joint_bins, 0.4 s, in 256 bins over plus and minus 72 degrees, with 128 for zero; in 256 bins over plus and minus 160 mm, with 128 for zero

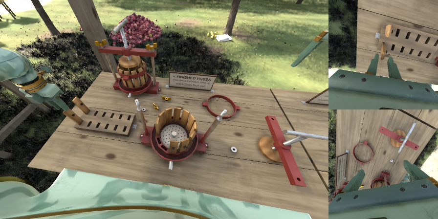R joints 133 60 -112 91 -116 125 -139, 471 -384 1172, 0 0 -100, -83 -56 0, 110. L joints 123 91 -123 106 119 -101 46, 367 508 972, -1 -1 -100, 0 -100 1, 26. Torso joints 342. Base. Head 9 54. Camera 137 11 1369, 58 9 -81, 15 -99 0

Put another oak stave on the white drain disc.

128 128 128 128 128 128 128 255 126 128 127 128 125 133 127 61 128 128 128 128 128 128
